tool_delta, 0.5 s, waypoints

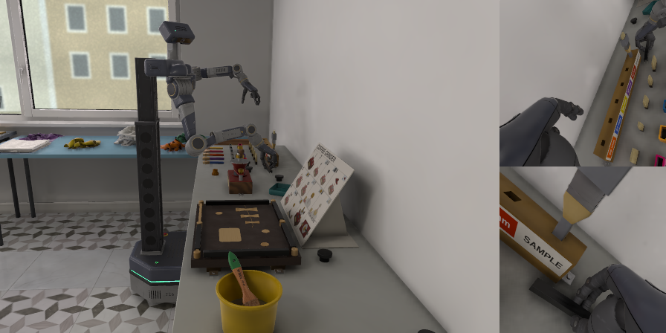R 112 539 1988, 0 100 1, 99 -1 17, 10, tips 15 32 124, 24 57 125, 6 57 125, -10 40 64, -21 39 57. L 6 247 2502, 0 100 0, -82 0 57, 96, tips 15 12 123, 24 -106 124, 6 -107 125, -10 -41 66, -22 -39 60. Base. Camera 555, 1 26 96, 100 -2 0

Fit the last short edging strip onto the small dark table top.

R501498480500499499490t502519494i498491497m500491496r500500495l500501496 L500501499t500500500i500500500r500500500l501500499 B500500500
